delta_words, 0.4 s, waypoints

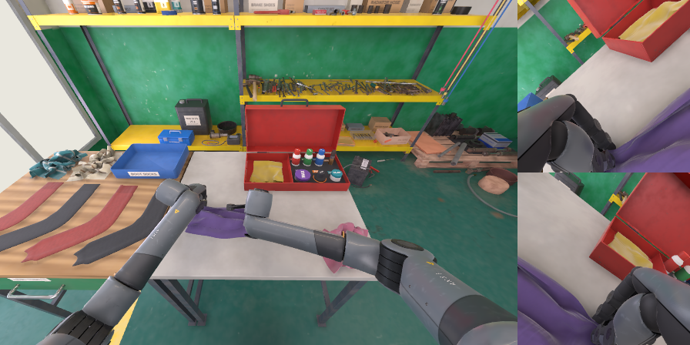R -6 622 463, 0 100 2, 11 -2 99, 0, tips 16 34 124, 24 52 125, 6 51 125, -14 43 56. L -229 621 496, 0 100 3, -11 3 -99, 0, tips 16 -37 123, 24 -51 125, 6 -49 125, -14 -42 56. Base. Head 0 42. Camera 1462, 0 67 74, 100 0 0

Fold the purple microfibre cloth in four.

R right 2 up 3 tipaway 0 close 1t506538480i498479490m500481487r500500500 L left 1 up 4 near 3 tipaway 0t506464482i498521490m500519489r500500500 B500500500 E499500
